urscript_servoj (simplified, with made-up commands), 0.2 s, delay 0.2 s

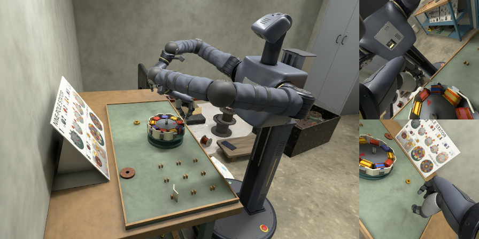R joints 123 77 -113 121 -93 60 -156, 481 -290 175, 0 1 -100, 92 39 0, 20, tips 15 22 124, 15 72 126, 6 44 74, -10 40 66, -21 39 59. L joints 100 -1 -101 66 140 -115 -126, 418 -16 148, -18 5 -98, 94 -29 -18, 0, tips 15 -41 124, 23 -53 125, 6 -53 125, -10 -42 56, -22 -42 51. Torso joints 615. Base. Camera 795 808 628, -34 -81 -48, -93 34 9
right: servoj([2.1532, 1.3417, -1.9670, 2.1162, -1.6162, 1.0476, -2.7276])
right: rq_move(201)
right: set_thumb([0.015, 0.022, 0.124])
right: set_index([0.015, 0.072, 0.126])
right: set_middle([0.006, 0.044, 0.074])
right: set_ring([-0.010, 0.040, 0.066])
right: set_little([-0.021, 0.039, 0.059])
left: servoj([1.7368, -0.0095, -1.7544, 1.1465, 2.4499, -2.0088, -2.1941])
left: rq_move(255)
left: set_thumb([0.015, -0.041, 0.124])
left: set_index([0.023, -0.053, 0.125])
left: set_middle([0.006, -0.053, 0.125])
left: set_ring([-0.010, -0.042, 0.056])
left: set_little([-0.022, -0.042, 0.051])
set_torso([0.615])
set_base([0.000, 0.000, 0.0000])

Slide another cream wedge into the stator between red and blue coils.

right: servoj([2.1545, 1.3435, -1.9658, 2.1151, -1.6128, 1.0486, -2.7307])
right: rq_move(203)
right: set_thumb([0.015, 0.023, 0.124])
right: set_middle([0.006, 0.043, 0.074])
right: set_ring([-0.010, 0.040, 0.065])
left: servoj([1.7665, -0.0555, -1.8167, 1.1244, 2.4636, -2.0072, -2.2741])
left: set_thumb([0.017, -0.054, 0.119])
left: set_index([0.022, -0.046, 0.123])
left: set_middle([0.005, -0.047, 0.122])
left: set_ring([-0.010, -0.042, 0.057])
left: set_little([-0.021, -0.041, 0.051])
set_torso([0.614])
set_base([0.000, 0.000, -0.0003])
